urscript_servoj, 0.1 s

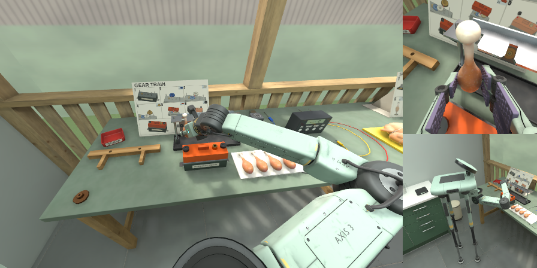R joints 53 99 -76 132 -100 54 37, 671 228 935, 46 57 -68, 78 -63 0, 40. Torso joints 580. Base. Head 18 40. Camera 237 26 1320, 73 23 -64, 30 -95 0
servoj([0.9223, 1.7268, -1.3212, 2.3024, -1.7532, 0.9441, 0.6519])
rq_move(171)
set_torso([0.580])
set_base([0.000, 0.000, 0.0000])
set_head([0.3073, 0.6982])

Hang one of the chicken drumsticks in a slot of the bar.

servoj([0.9031, 1.6894, -1.3503, 2.3216, -1.8513, 0.8973, 0.6855])
rq_move(191)
